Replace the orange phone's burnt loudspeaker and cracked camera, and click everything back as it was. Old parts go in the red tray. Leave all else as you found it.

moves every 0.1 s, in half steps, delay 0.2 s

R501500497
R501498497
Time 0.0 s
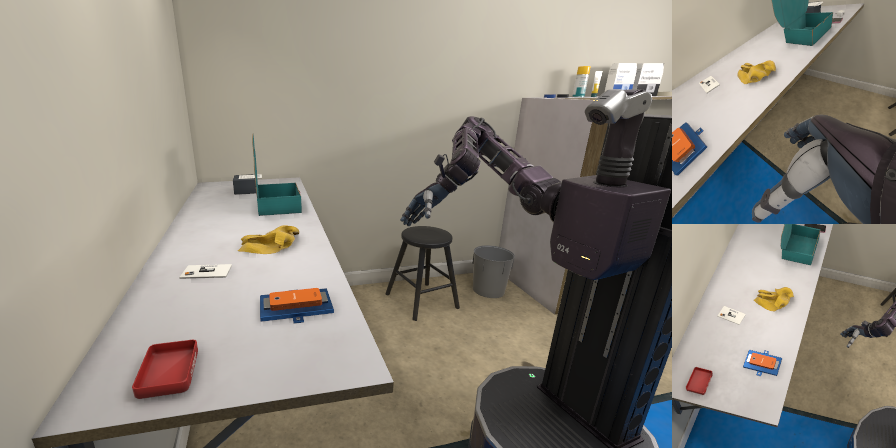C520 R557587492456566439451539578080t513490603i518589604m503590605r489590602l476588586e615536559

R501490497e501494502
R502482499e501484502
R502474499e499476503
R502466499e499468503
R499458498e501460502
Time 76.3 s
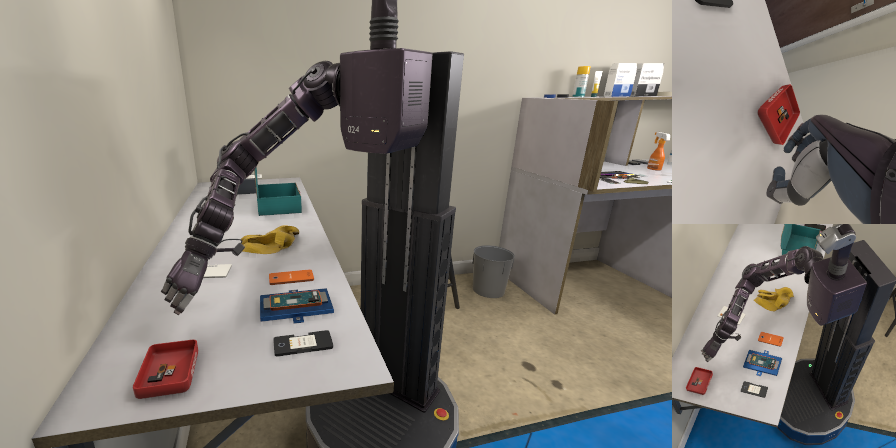C520 R417607416447585505512514402012t514522590i514556591m506536562r492534555l482533550e434547498

R466496601506504480500i500501501
R466504598501502471500
R467512595498502466500i500501500
R468514593496502463500
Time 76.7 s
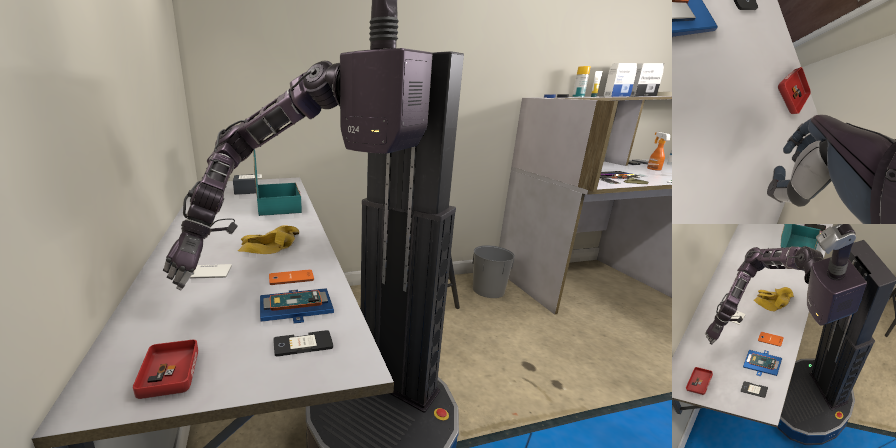C520 R410606438456589512511518402010t514523590i514556591m506536562r492534555l482533550e429538515

R469512587494502464500
R466510586494502464500e502474538
R467512588494502464500e516502537
R468514590493502462500e518516526
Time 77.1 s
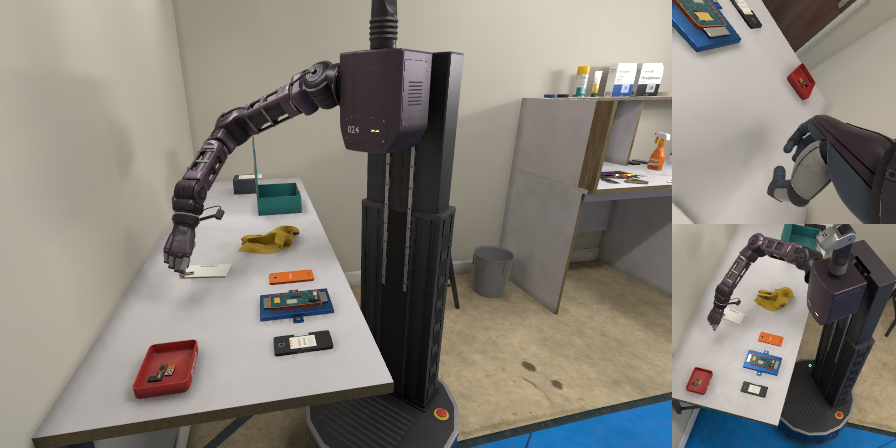C520 R404609457480598509514512402011t514523590i514556591m506536562r492534555l482533550e427528527

R469514592492500460500
R472514576493500466500
R481518556494500475500
R491518531496500486500
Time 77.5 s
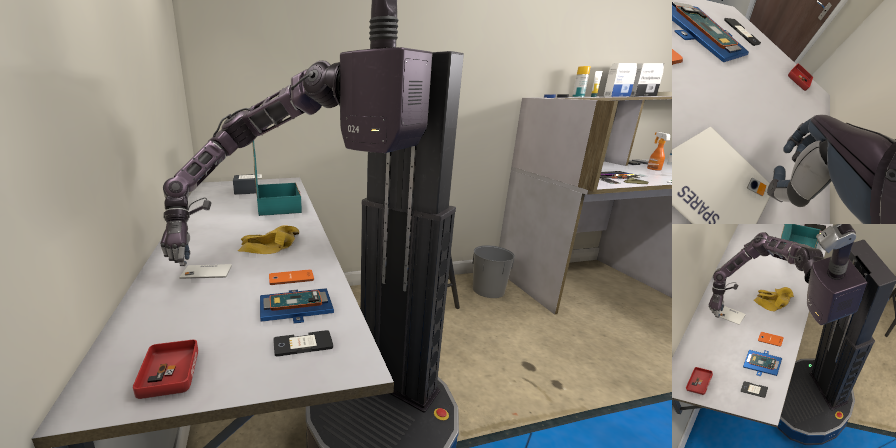C520 R397612476507600504515503401011t514523590i514556591m506536562r492534555l482533550e429529532

R498516513
hold
R502502499
hold
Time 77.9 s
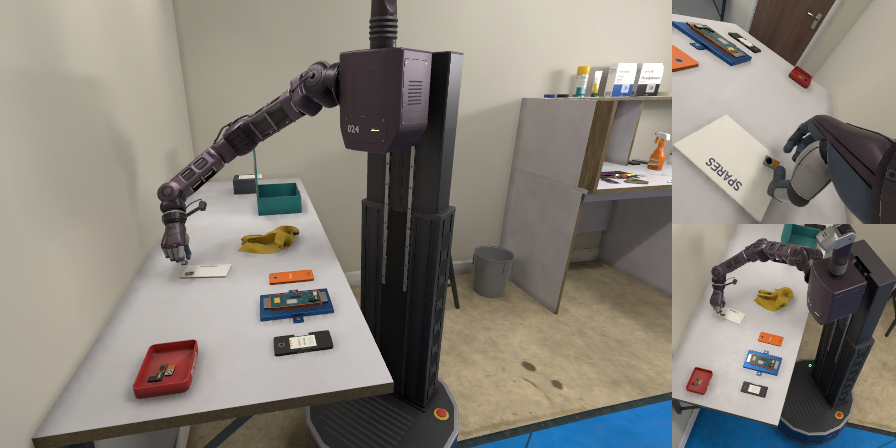C520 R396616482516599502515499401011t514523590i514556591m506536562r492534555l482533550e431535528

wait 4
R502498499
hold
hold
R504504495500496500500
R505512492502492499500
R507520489502486499500
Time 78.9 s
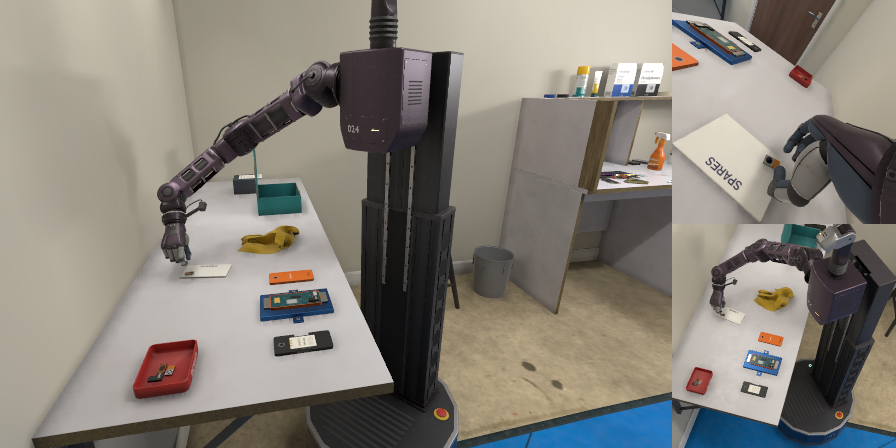C520 R396616482515599502515500401011t514523590i514556591m506536562r492534555l482533550e431535528

R507524489500484500500
R505522490501486502500
R505516492501492502500
R503512498
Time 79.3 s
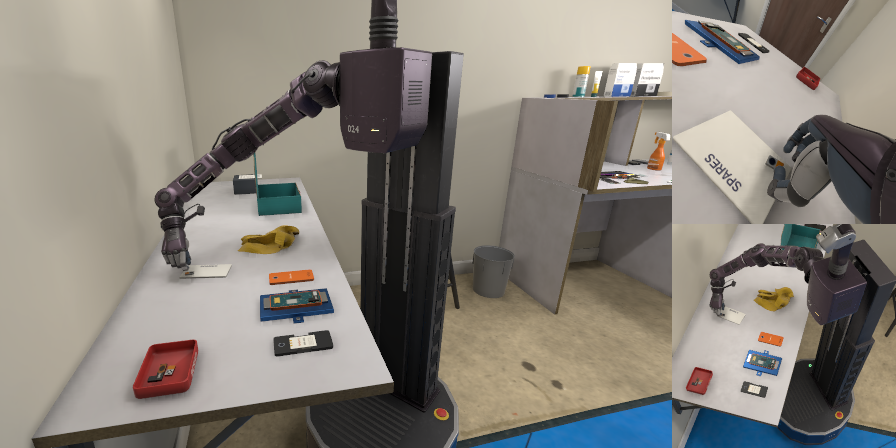C520 R396619480516599504524500403011t514523590i514556591m506536562r492534555l482533550e431539522

R504510500
R503506501500500500500
R502504499
hold
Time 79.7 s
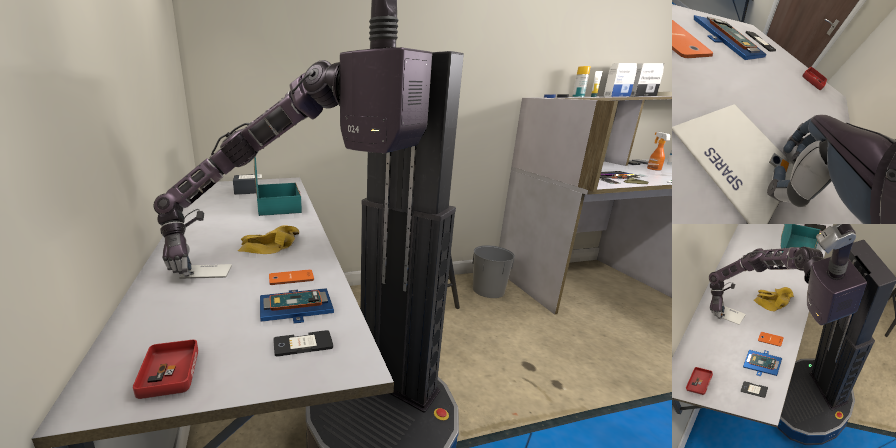C520 R397623479515599504527500404011t514523590i514556591m506536562r492534555l482533550e431541517

hold
hold
Rt500505500i500495500
hold
hold
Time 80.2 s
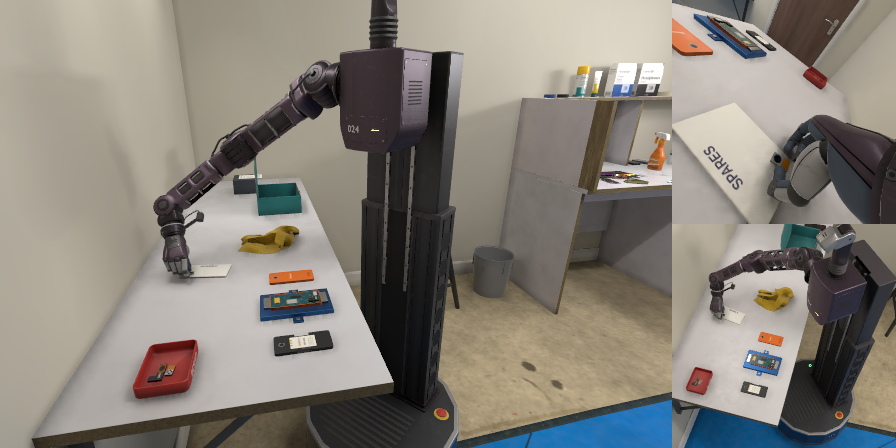C520 R397623479515599504527500404011t514523590i514556591m506536562r492534555l482533550e432542516

Ri501495500
Ri501495500
Rt500496500
Rt501498500i500499500
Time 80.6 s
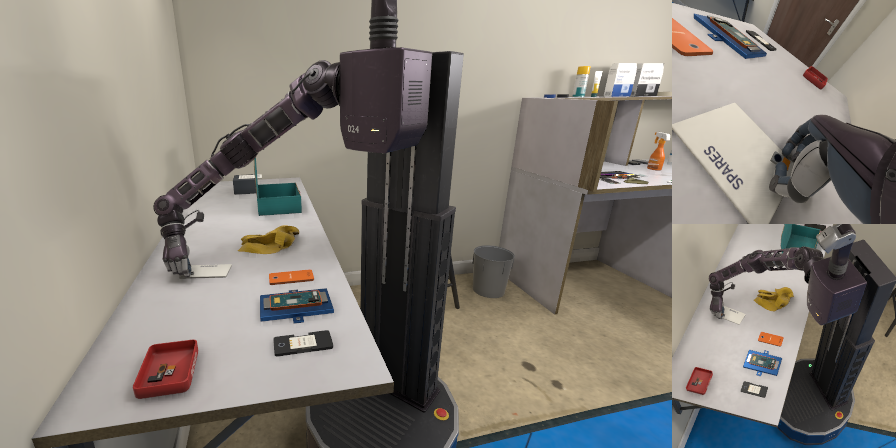C520 R397623479515599504527500404003t514528590i515551592m506536562r492534555l482533550e432542516

Rt501502498i500498498m500500499r500500499l500500499
Rt501505498i501496498m500500497r500500497l500500498
Rt501506498i501495498l501500498
Rm500500497l501500498
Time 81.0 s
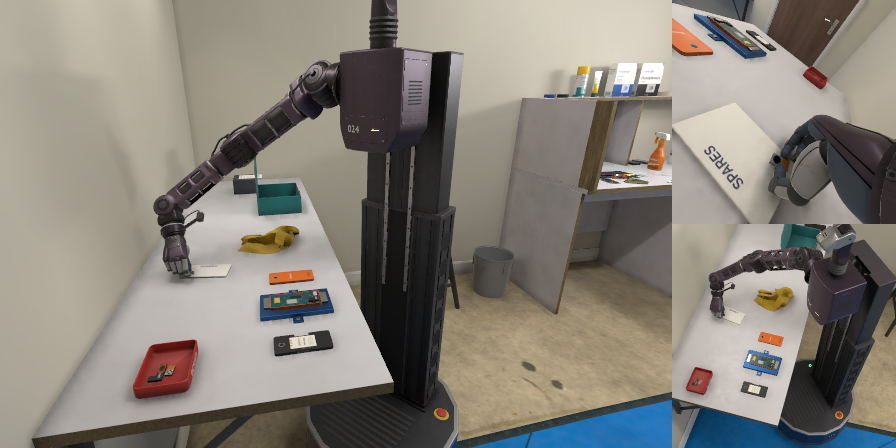C520 R397623479515599504527500404003t515526590i516548591m506536562r492534555l482533550e432542516

Rm500500497r500500498l501500498
Rr500500498
Rm500500497r500500498l500500498
hold
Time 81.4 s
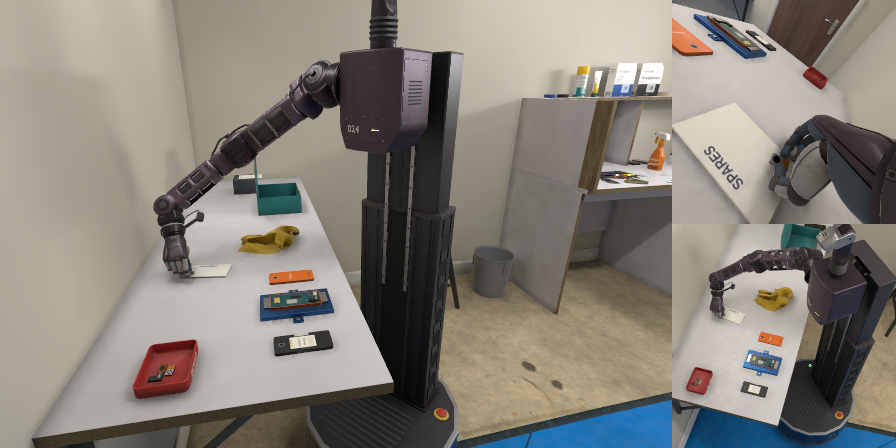C520 R397623479515599504527500404003t515527590i516548592m506536558r492534552l483533547e432542516

Rm500500497r500500498l500500498
R503496501
R502490499
R502482499m500501499r499501498l500501499
R502478499
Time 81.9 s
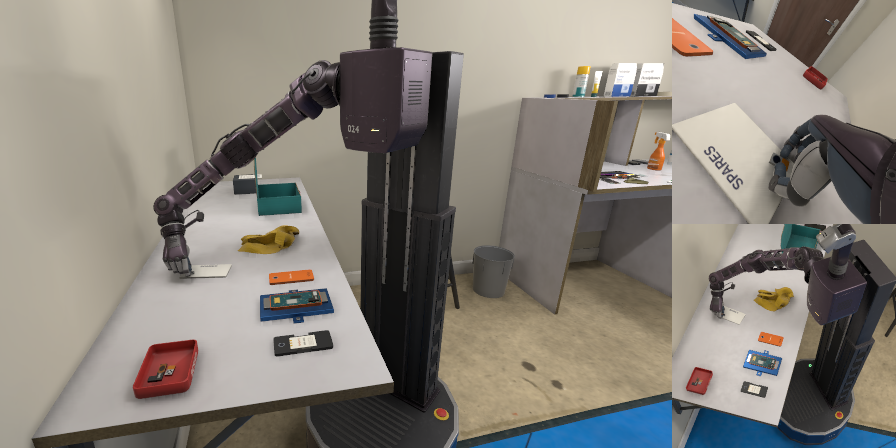C520 R397623479515599504527500404003t515527590i516548592m506537554r492534550l483533545e432542516

R503480501
R504486500
hold
hold
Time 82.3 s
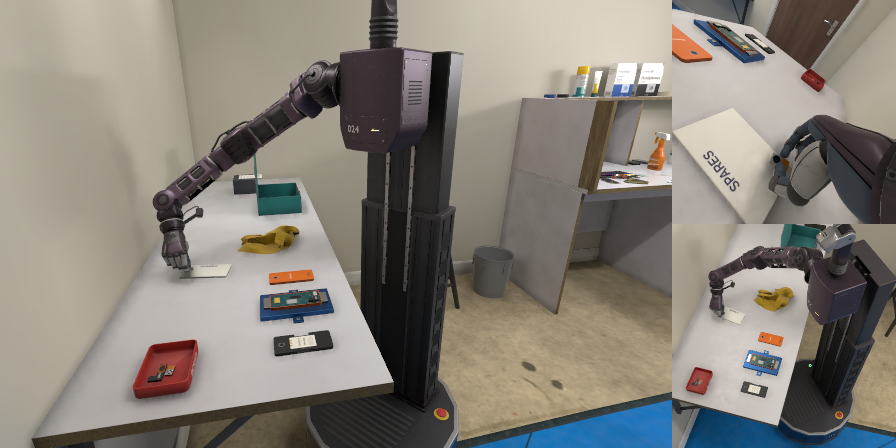C520 R397620479515599504527500404003t515527590i516548592m506537553r491534548l482534544e431539520

R502498499
hold
R502494499
R503484498e496484498
R502468499e498466497
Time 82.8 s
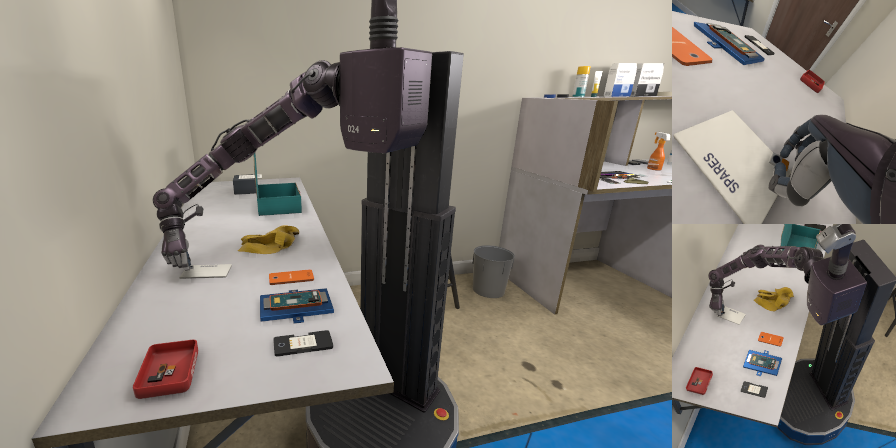C520 R397619479515599504527500404003t515527590i516548592m506537553r491534548l482534544e431539521

R502452499e498454501
R503442501e498448508
R503444501e499450506
R503450501e500454500
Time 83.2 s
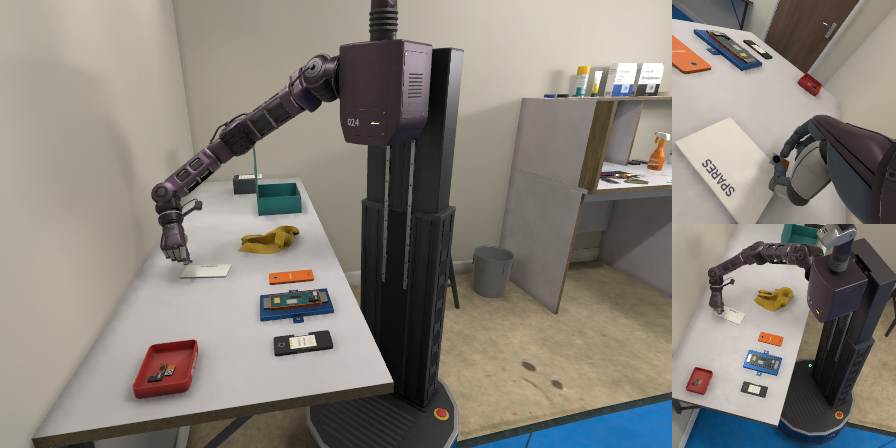C520 R397613479515599504527500404003t515527590i516548592m506537553r491534548l482534544e430532522

R503456498e500458496
R503456498e501458497
R502454499e501458497
R503462501e502462492
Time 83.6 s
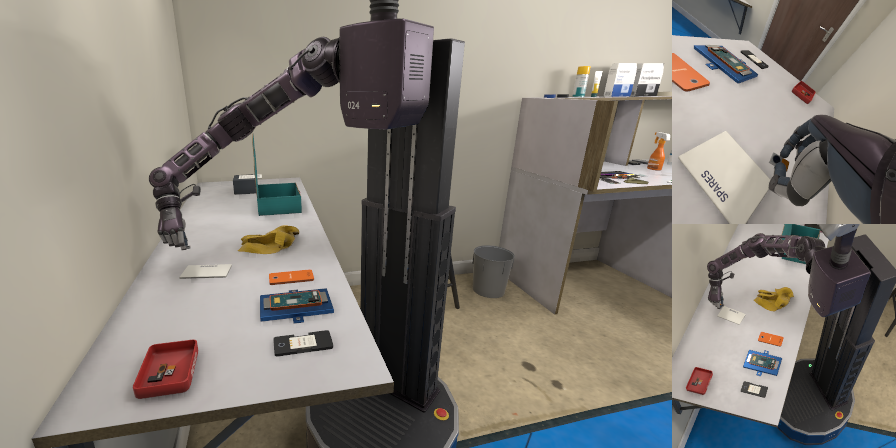C520 R397602479515599504527500404003t515527590i516548592m506537553r491534548l482534544e430522523

R503476501e502474485
hold
hold
hold
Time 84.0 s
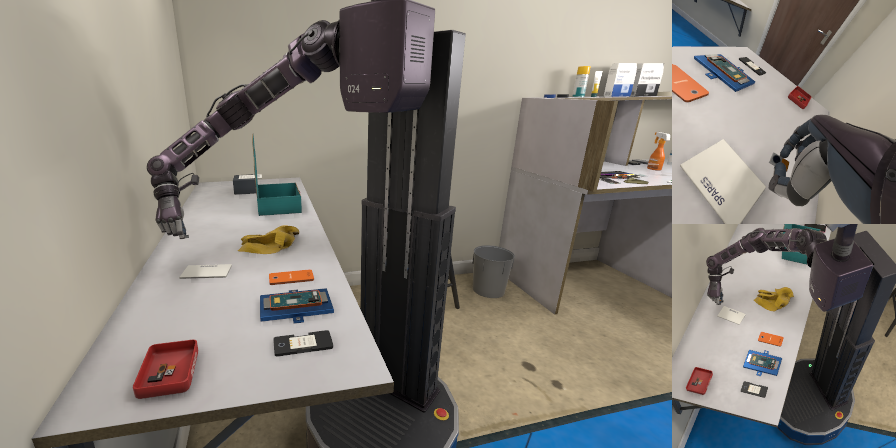C520 R397595480515599504527500404003t515527590i516548592m506537553r491534548l482534544e430515521

hold
hold
R515502491501504506500
R530506484502506515500
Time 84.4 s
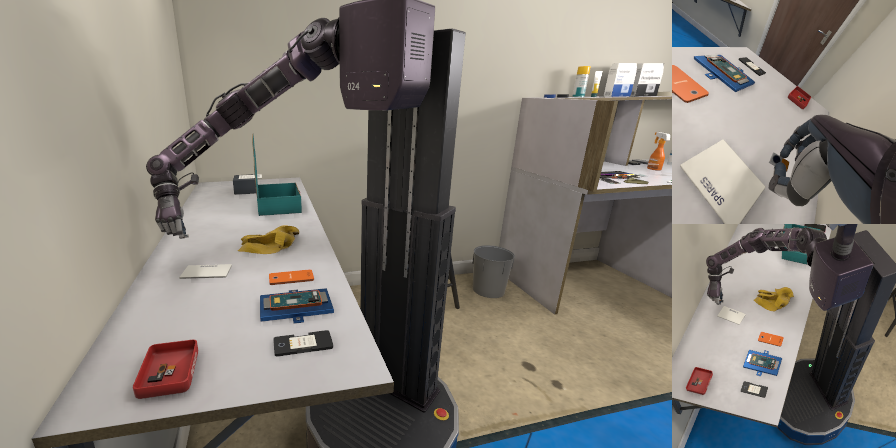C520 R397595479515599504527500404003t515527590i516548592m506537553r491534548l482534544e430514521

R547510478502510527500
R558512472501514532500r500501499l500501499
R557510470501514528500
R545508474500510523500
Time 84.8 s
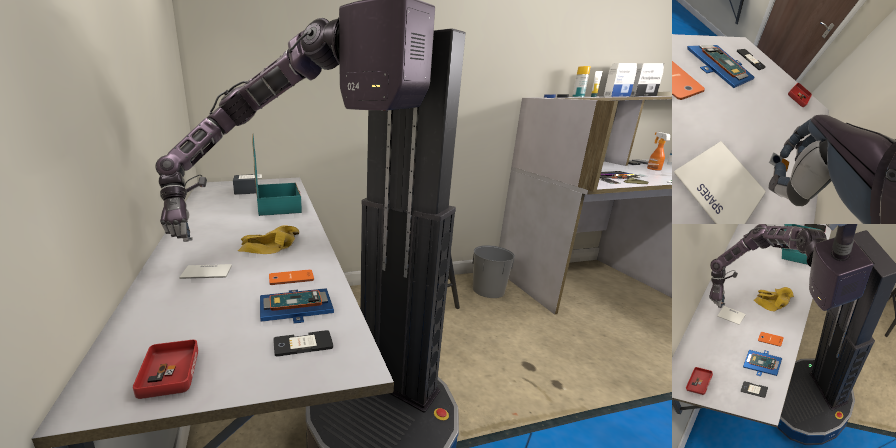C520 R401597477505600506523504403003t515527590i516548592m506537553r491534548l482534544e431512529

R536508478501510521500
R534508479502508518500
R537506480501506516500
R537506480499506514500
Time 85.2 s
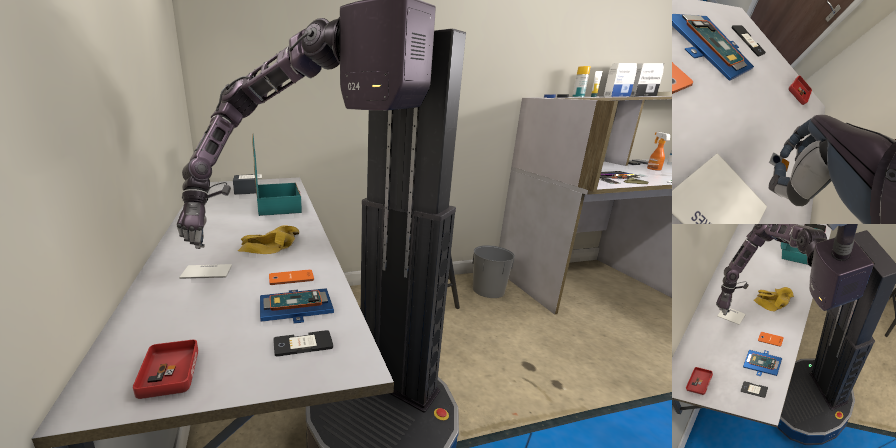C520 R410599472488599507514509401003t515527590i516548592m506537553r491535547l482535543e431507534

R533506482499508514500
R529506482501508516500
R534510479502508522500
R549514472502512529500
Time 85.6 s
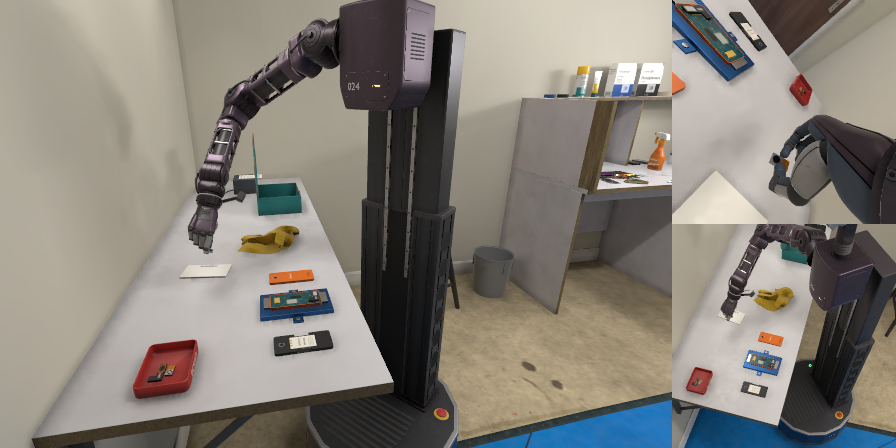C520 R417600468478597508508510401003t515527590i516548592m506537553r491535547l482535543e434511535

R559516466502516534500
R559516466500518535500
R553516468497522525500
R544514473492528510500
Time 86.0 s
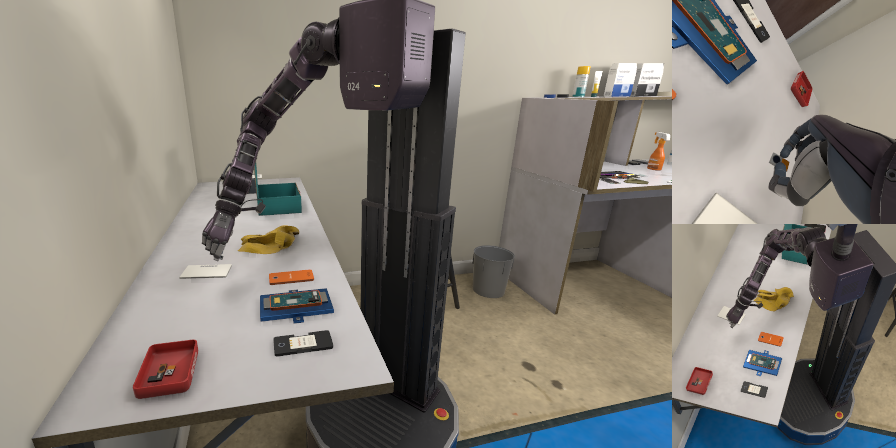C520 R425603463462592511498512401003t515527590i516548592m506537553r491535547l482535543e446525537

R535512476489532497500
R531510478487532490500
R531510478485532488500
R531510481485532488500
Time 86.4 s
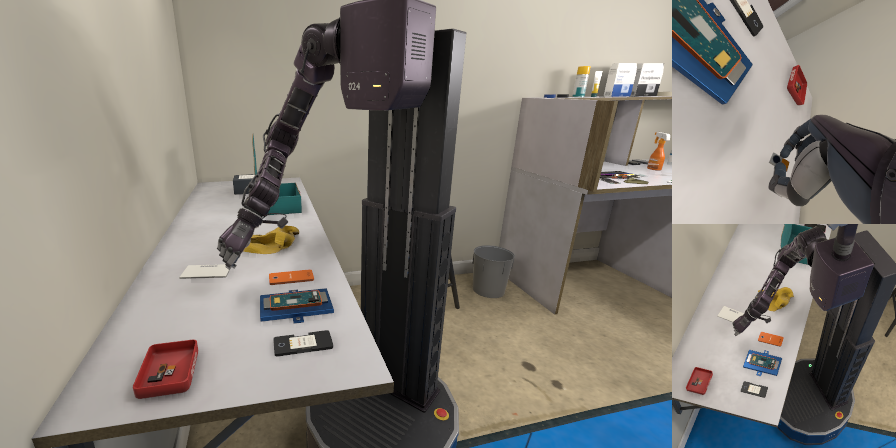C520 R434606457456589515478506403003t515527590i516548592m506537553r491535547l482535543e461538534

R531510481484534489500
R531510481483534487500
R531510481484534486500
R531510481484534486500
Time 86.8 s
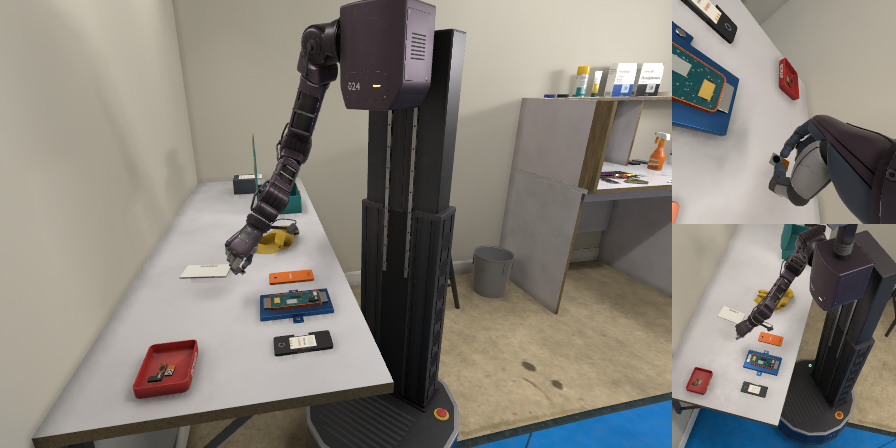C520 R440608453468594514456499410003t515527590i516548592m506537553r491535547l482535543e472544531

R530510479484534489500
R531512481484534489500e547516478
R531512481484534486500e545512477
R529510482484534486500e544510476
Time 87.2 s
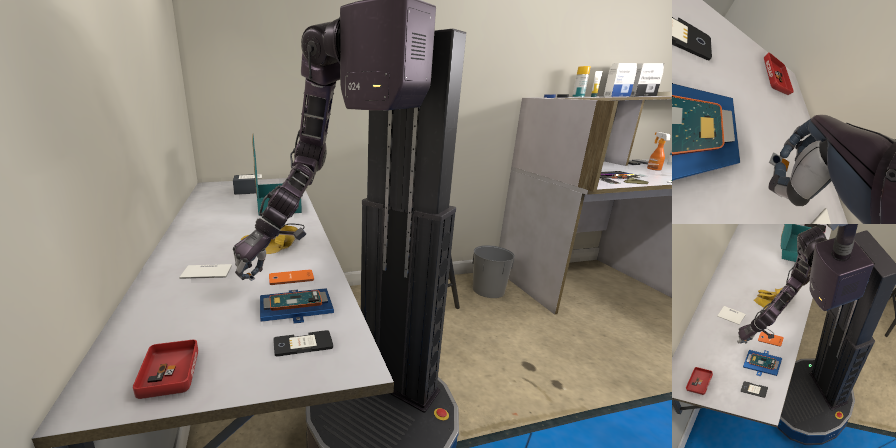C520 R447610450480598509435494424003t515527590i516548592m506537553r491535547l482535543e484548526

R529510482484532486500e531508478
R531512481485534488500e515506482
R531510481483534487500e504504483
R531510481483534487500e501502486
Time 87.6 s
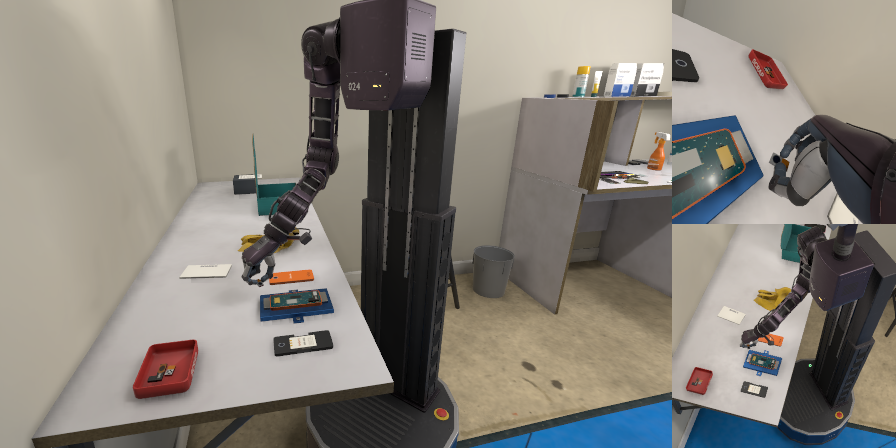C520 R453613446491600502418494443003t515527590i516548592m506537553r491535547l482535543e492550522

R530512484484534486500e498502485
R532512483484534486500e497504483
R527510483485530488500e495504484
R522508486489524490500e492502486
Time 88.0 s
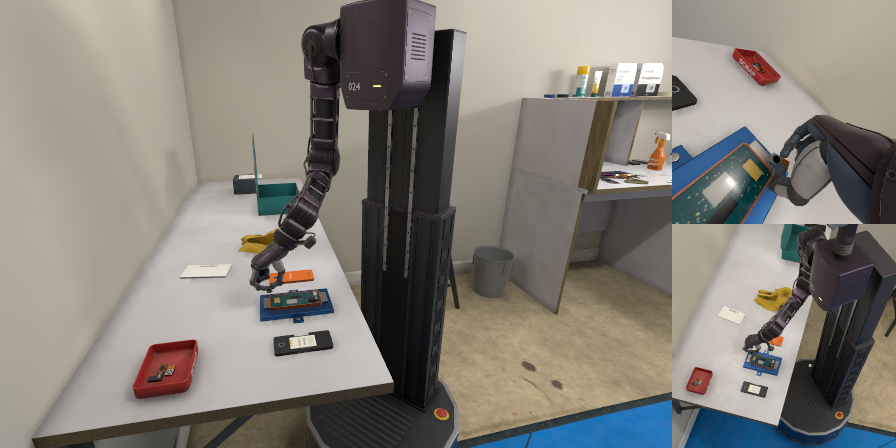C520 R460615442500600491406496465003t515527590i516548592m506537553r491535547l482535543e492551518

R515506491493516493500e492500491
Re495500496
hold
hold
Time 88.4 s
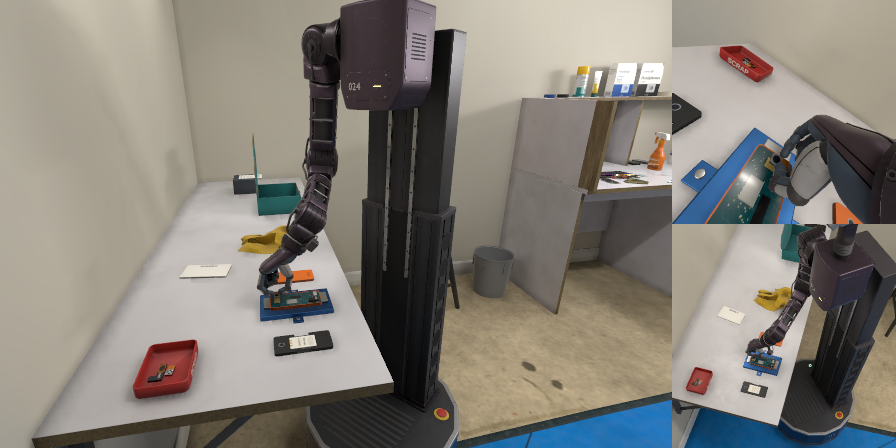C520 R464617439504598482402501482003t515527590i516548592m506537553r491535547l482535543e491551516

hold
hold
R502500499
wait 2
R502504499
R502508499500502500500
R500510500
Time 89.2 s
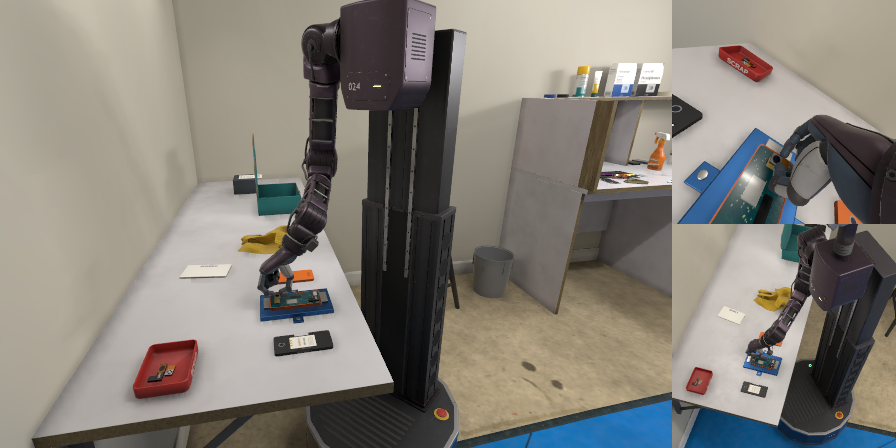C520 R464617439505598482402502482003t515527590i516548592m506537553r491535547l482535543e491551516

R500508500
R500506500
R502506499t500504499i500496498r500501500
Rt500501499i500499499r500501500
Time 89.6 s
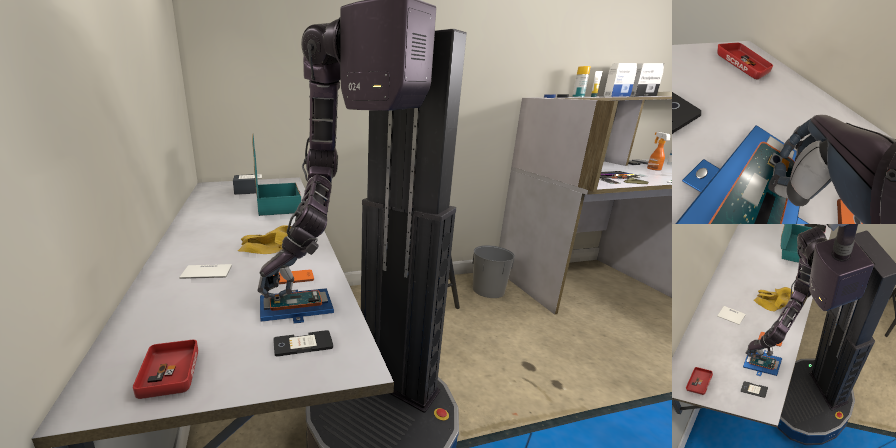C520 R464619439505598482401502483003t515527590i516548592m506537553r491535547l482535543e491551515

Rt500499500i500501500r500499500
Rt500496500i500503500r500499500
Rt500494500i500505500
Rt500497500i500507500m500499503r500500501l500499502
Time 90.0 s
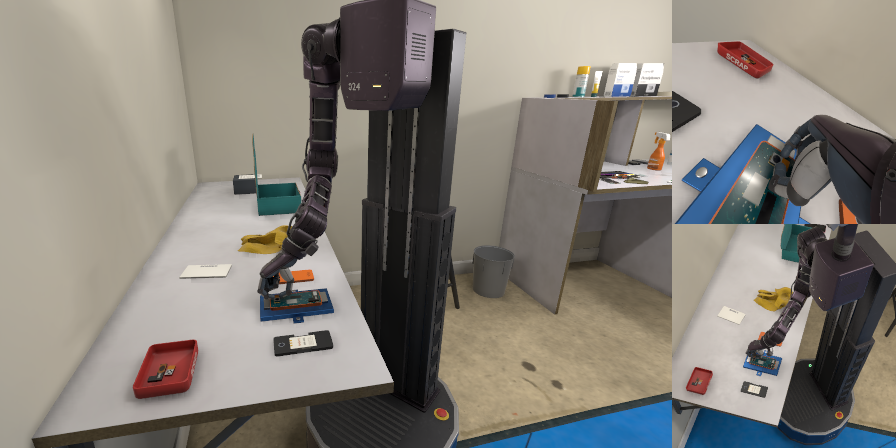C520 R464619439505598482401502483004t515526590i516548592m506537553r492535547l482535543e491552515

Ri499505500m500499506r500499505l500499504
Rm500499506
Rm500500505
Rm499500504r500500502l501499503
